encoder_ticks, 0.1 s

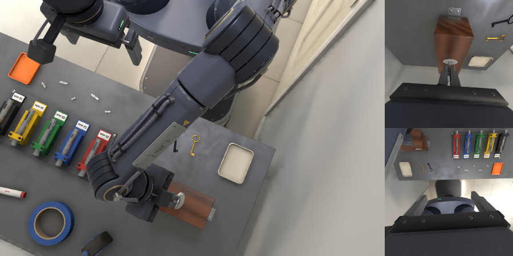R joints -51 19 -14 79 -11 95 38, 375 -39 1201, 0 0 -100, 0 -100 0, 110. L joints -18 56 2 65 -49 82 122, 588 153 956, 3 49 -87, -100 8 1, 5. Torso joints 515. Camera 564 192 1716, -20 -7 -98, -34 94 0
1464,2263,1894,2943,1918,3134,2482,110,1842,2689,2067,2786,1491,2982,3438,5,515

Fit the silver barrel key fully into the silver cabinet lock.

1464,2263,1894,2943,1918,3134,2482,110,1842,2691,2066,2786,1491,2979,3439,0,515
